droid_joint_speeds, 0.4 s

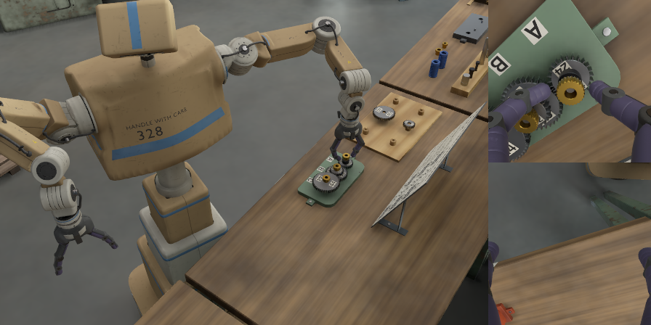R joints -27 142 21 126 -48 25 69, 316 -354 237, 0 0 -100, 0 100 0, 126, tips 0 -74 146, 0 74 147. L joints 54 89 -70 103 -73 -5 -2, 247 544 68, 0 0 -100, 27 96 0, 35, tips 0 26 146, 0 -26 147. Torso joints 553. Base. Camera 1239 -347 1308, -65 33 -69, 50 86 -6

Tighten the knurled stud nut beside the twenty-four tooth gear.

[0.00, 0.00, 0.00, 0.00, 0.00, 0.00, 0.00, 0.00, 0.000, 0.000, 0.000, 0.000, 0.000, 0.000, -0.08, 0.00, 0.08, -0.02, 0.01, 0.02, 2.00, 0.72, 0.000, 0.000, 0.000, 0.000, 0.000, 0.000, 0.000, 0.000, 0.000, 0.000]
